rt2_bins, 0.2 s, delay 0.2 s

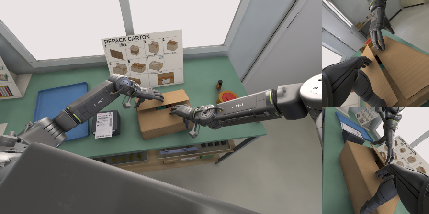R 446 25 931, 5 9 -99, 47 88 10, 81, tips 13 -11 103, 18 89 104, 3 90 105, -11 90 102, -24 88 86. L 480 184 940, 1 -2 -100, -51 86 -2, 81, tips 13 27 93, 17 -107 92, 3 -107 95, -11 -106 92, -25 -102 74. Base. Head 16 59. Camera 115 19 1573, 50 14 -86, 28 -96 0

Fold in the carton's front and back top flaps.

0 128 128 128 128 128 128 0 128 128 128 128 128 128 128 128 128 128 128 128 128 128 128 128 129 129 128 128 128 0 128 128 129 128 128 128 128 128 128 128 128 128 128 128 128 128 128 128 128 128
